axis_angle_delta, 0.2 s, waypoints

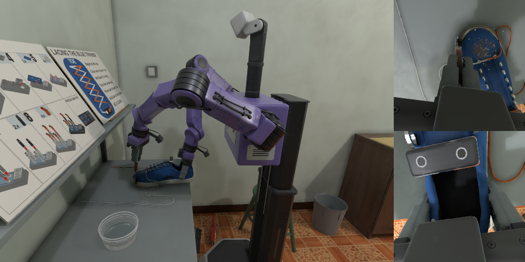R 349 -45 44, 29 3 -96, 8 -100 -1, 73. L 549 36 156, 22 -13 -97, -38 -92 4, 9. Base. Camera 321 885 567, -4 -95 -31, -100 4 2

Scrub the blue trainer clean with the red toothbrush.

right position: 0.1 0.0 -0.7; rotation: -0.29 0.57 0.77 0.9; gripper: 6.3
left position: 1.1 -1.8 0.0; rotation: 0.20 -0.17 -0.96 20.9; gripper: 0.0
base: 0.0 0.0 0.0
